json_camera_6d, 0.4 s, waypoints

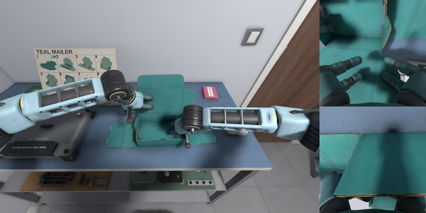R 102 111 628, -2 34 94, -100 2 -2, 0, tips 18 -8 105, 19 5 104, -19 6 101, -19 -7 101. L -85 3 576, 18 27 94, -98 9 17, 40, tips 19 28 112, 19 -28 112, -19 -28 112, -19 28 113. Base. Head 0 45. Camera 1380, 0 -71 -70
{"right": {"position": [0.102, 0.111, 0.628], "rotation": [0.025, 0.940, -0.340, -1.000, 0.018, -0.023], "gripper": 0.000, "thumb": [0.018, -0.008, 0.105], "index": [0.019, 0.005, 0.104], "middle": [-0.019, 0.006, 0.101], "ring": [-0.019, -0.007, 0.101]}, "left": {"position": [-0.085, 0.003, 0.576], "rotation": [0.040, 0.958, -0.284, -0.982, 0.090, 0.166], "gripper": 0.040, "thumb": [0.019, 0.028, 0.112], "index": [0.019, -0.028, 0.112], "middle": [-0.019, -0.028, 0.112], "ring": [-0.019, 0.028, 0.113]}, "base": [0.000, 0.000, 0.000], "head": [-0.001, 0.784]}

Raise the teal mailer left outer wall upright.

{"right": {"position": [0.105, 0.117, 0.637], "rotation": [0.028, 0.930, -0.366, -0.999, 0.020, -0.025], "gripper": 0.000, "thumb": [0.018, 0.000, 0.098], "index": [0.019, -0.006, 0.094], "middle": [-0.019, -0.007, 0.093], "ring": [-0.019, 0.007, 0.093]}, "left": {"position": [-0.088, -0.022, 0.575], "rotation": [0.038, 0.938, -0.345, -0.974, 0.112, 0.197], "gripper": 0.060, "thumb": [0.019, 0.041, 0.126], "index": [0.019, -0.039, 0.125], "middle": [-0.019, -0.039, 0.125], "ring": [-0.019, 0.042, 0.128]}, "base": [0.000, 0.000, -0.001], "head": [-0.003, 0.783]}
